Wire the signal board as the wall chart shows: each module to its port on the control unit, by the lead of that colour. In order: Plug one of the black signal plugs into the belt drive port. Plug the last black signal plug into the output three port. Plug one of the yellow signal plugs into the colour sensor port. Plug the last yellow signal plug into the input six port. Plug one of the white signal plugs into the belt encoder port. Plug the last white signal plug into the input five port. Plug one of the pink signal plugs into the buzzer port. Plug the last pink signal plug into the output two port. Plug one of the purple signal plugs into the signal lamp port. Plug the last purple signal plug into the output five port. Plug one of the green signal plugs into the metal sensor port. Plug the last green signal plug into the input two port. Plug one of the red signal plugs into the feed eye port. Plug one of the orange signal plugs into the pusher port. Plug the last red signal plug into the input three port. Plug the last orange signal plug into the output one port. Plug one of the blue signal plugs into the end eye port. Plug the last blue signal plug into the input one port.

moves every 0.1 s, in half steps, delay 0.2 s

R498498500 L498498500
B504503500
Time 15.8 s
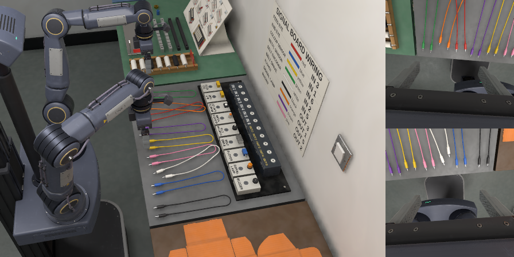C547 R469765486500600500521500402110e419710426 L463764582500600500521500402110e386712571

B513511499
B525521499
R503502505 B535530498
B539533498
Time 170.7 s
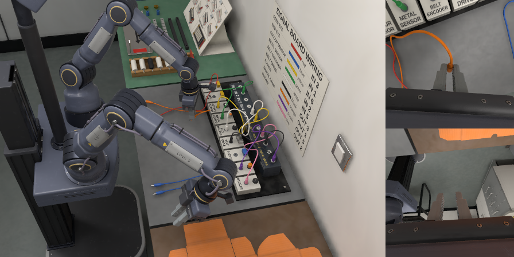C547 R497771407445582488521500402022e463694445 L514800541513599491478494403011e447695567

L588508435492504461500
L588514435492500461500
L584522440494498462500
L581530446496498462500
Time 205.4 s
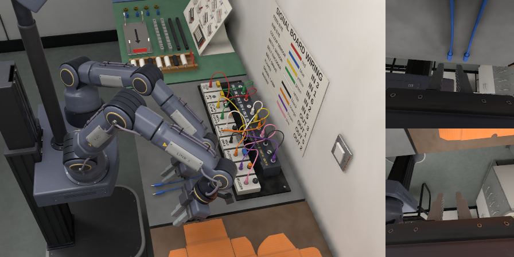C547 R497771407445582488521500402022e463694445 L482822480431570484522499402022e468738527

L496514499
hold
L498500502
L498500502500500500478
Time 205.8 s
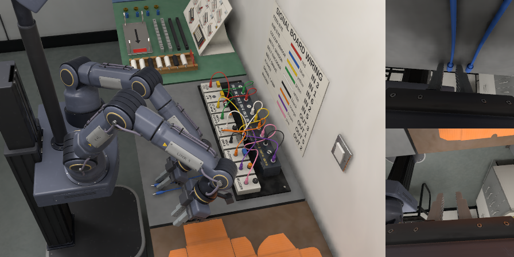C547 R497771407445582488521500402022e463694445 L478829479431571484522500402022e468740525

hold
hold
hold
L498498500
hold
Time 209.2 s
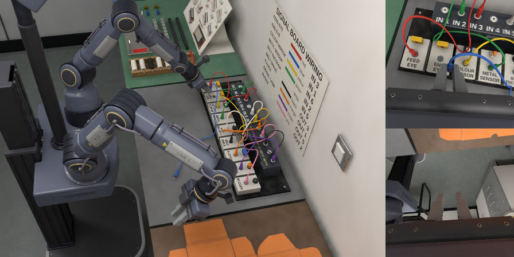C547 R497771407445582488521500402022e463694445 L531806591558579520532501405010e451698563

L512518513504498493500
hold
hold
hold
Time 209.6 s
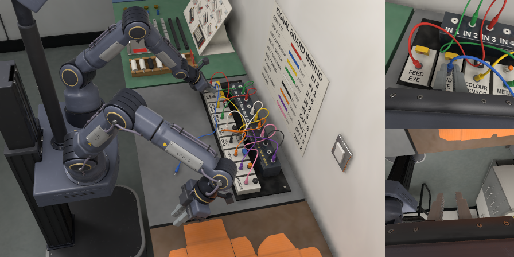C547 R497771407445582488521500402022e463694445 L536812597566571524535500406010e459705563

hold
hold
L498508502
L498516502
L498518502498500498500
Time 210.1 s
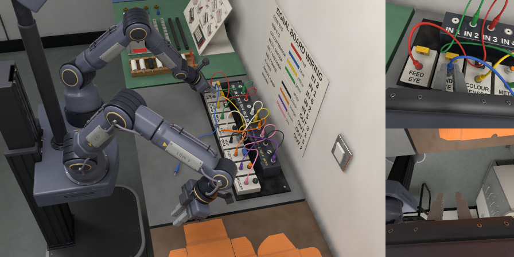C547 R497771407445582488521500402022e463694445 L536812597566571525535500406010e459705563

L500516500
hold
L500504500500500500500
hold
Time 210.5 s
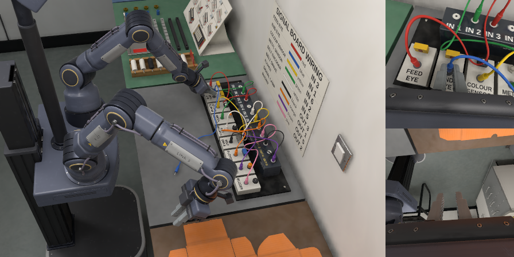C547 R497771407445582488521500402022e463694445 L536816598567571524535499406010e461708563

hold
L498510500
L498518500
L500522500
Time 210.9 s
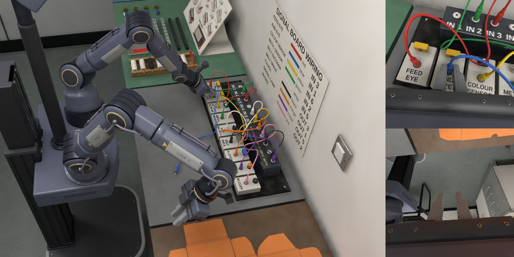C547 R497771407445582488521500402022e463694445 L536816598566571525535500406010e461708563

L500522500
hold
hold
L500506500
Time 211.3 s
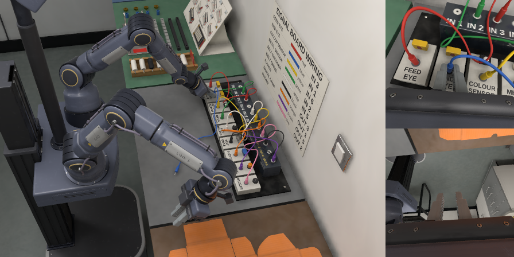C547 R497771407445583488521500402022e463694445 L536819598567570525535500406010e463710562

L500498500
L498496500
hold
hold
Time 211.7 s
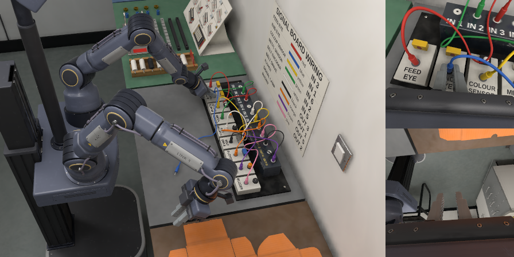C547 R497771407445582488521500402022e463695445 L536819598567570525535500406010e463710562

hold
L498496500500500500515
L498496500500500500512
hold
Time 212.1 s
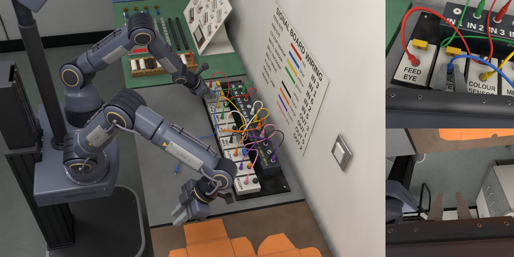C547 R497771407445582488521500402022e463694445 L536819598566571525535500406010e463710562

hold
L496498501498500502500
L487488495493496505500
L474476488488492510500
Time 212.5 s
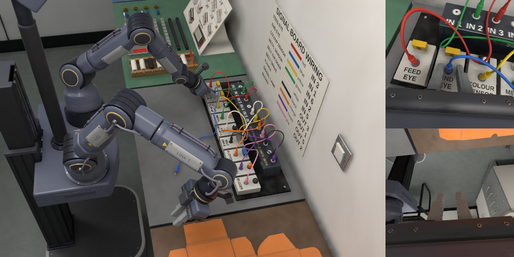C547 R497771407445582488521500402022e463694445 L536818597566571525535500406022e463710562

L461466473482490519500
L453460463477486524500
L451462453474484525500
L453466445472484525500
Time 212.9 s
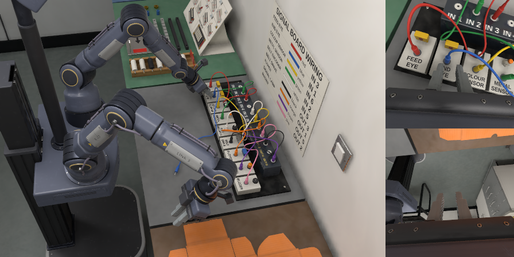C547 R497771407445582488521500402022e463694445 L529812592555581520543493410022e454700565

L458474440474486525500
L460480436474484525500
L465486433474484525500
L466488429472484525500
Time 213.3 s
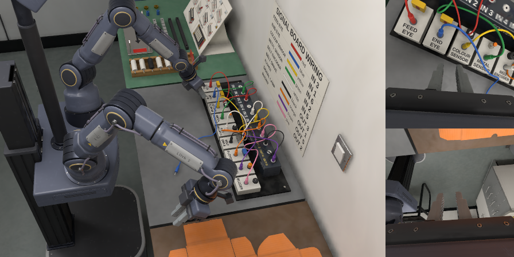C547 R497771407445582488521500402022e463694445 L521806581540591510553485417022e447695566

L468492428472484525500
L469496426472486525500
L473498427474486525500
L475500427474484525500
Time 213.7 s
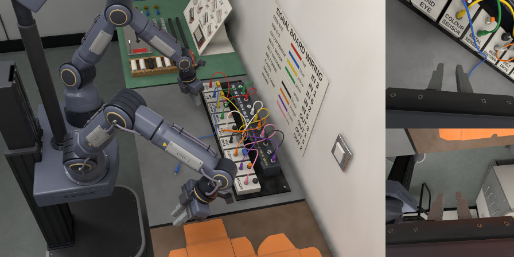C547 R497771407445582488521500402022e463694445 L514804566522597495566481427022e444693566

L475504425472484525500
L477506428472484525500
L479508426472484525500
L481508428474486525500
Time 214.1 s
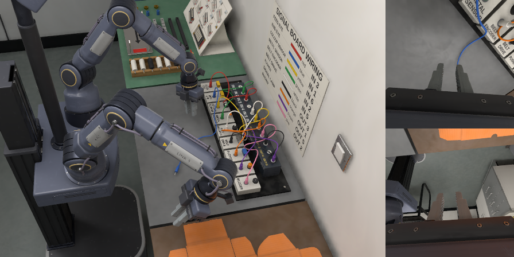C547 R497771407445582488521500402022e463694445 L509805549506597477578481440022e447695565

L481510428472486525500
L482512431475484523500
L482516431475484523500
L484518429473484523500
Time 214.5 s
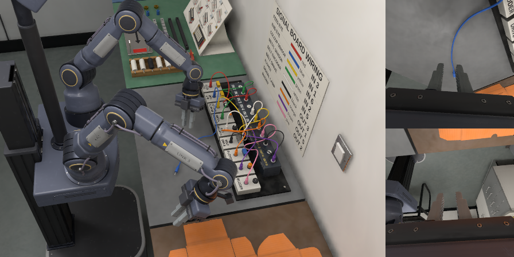C547 R497771407445582488521500402022e463694445 L506807534492591458587486452022e453699566

L484522431473484523500
L484524433475484523500
L487522448477488520500
L491520463483492515500
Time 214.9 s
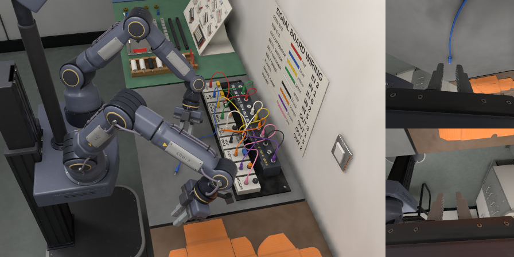C547 R497771407445582488521500402022e463694445 L503812518483579441594494465022e460707566

L494510482490494508500
hold
L498498502
hold
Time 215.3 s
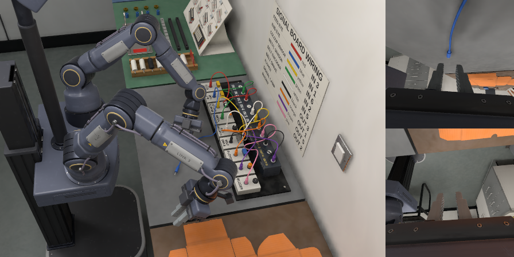C547 R497771407445582488521500402022e463694445 L501815511479570432596500471022e466714567

L498500500
L491506484500502498500
L485518466
L480534451500502500500
L477548444502502500500
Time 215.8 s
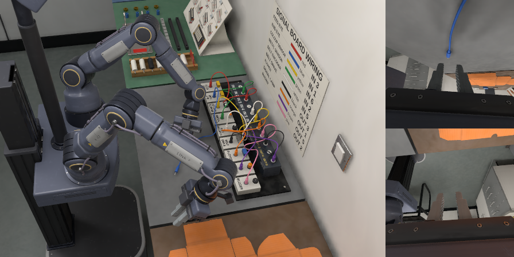C547 R497771407445582488521500402022e463694445 L501816510480570432596499471022e466714567

L483550457
L490542479
L495528493
L498512500
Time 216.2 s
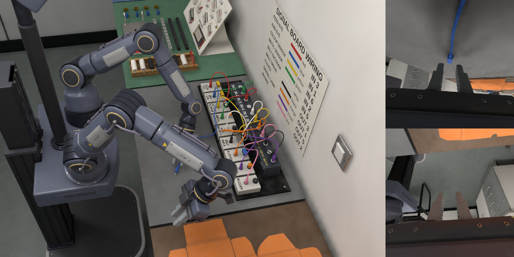C547 R497771407445582488521500402022e463694445 L497825499479571433595500469022e469719561

L498504502
hold
hold
L498500502500500500478
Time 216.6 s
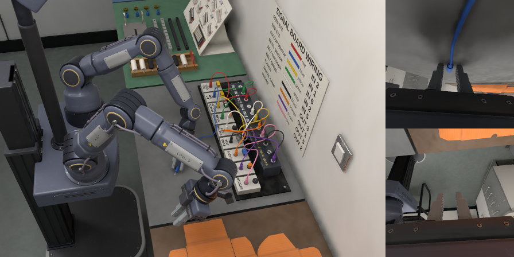C547 R497771407445582488521500402022e463694445 L497829498479571433595500470022e471722560

hold
hold
hold
L500500500
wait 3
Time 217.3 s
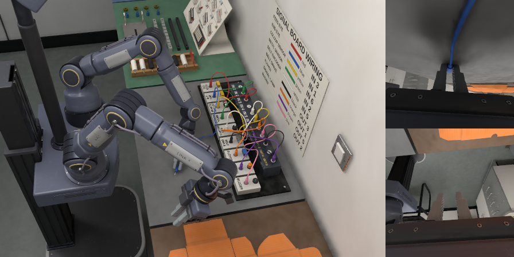C547 R497771407445582488521500402022e463694445 L497829498479571433595500470011e471723560

L507480508503504495500
L519460516508506490500
L536438534516510485500
L546430551518512481500
L552432564521514480500
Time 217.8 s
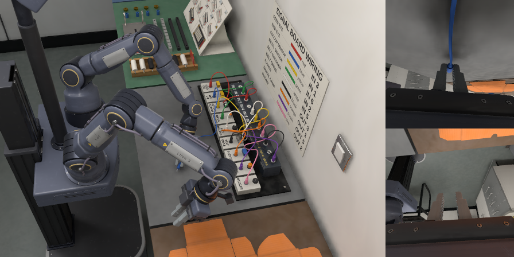C547 R497771407445582488521500402022e463694445 L500824501480575437594497467011e469719559

L556436573523514478500
L554444575523514478500
L555448577521514478500e480478496
L556450584521514478500
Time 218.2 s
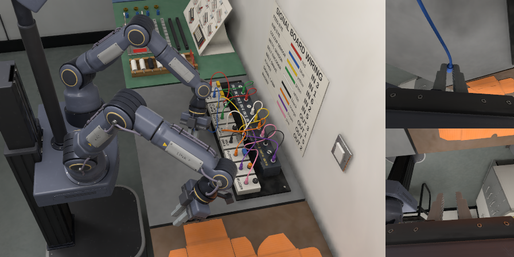C547 R497771407445582488521500402022e463694445 L512810515487586451589489456011e462709558

L555454585523514476500
L557456588523514476500
L557456588523514476500
L556460592525514477500
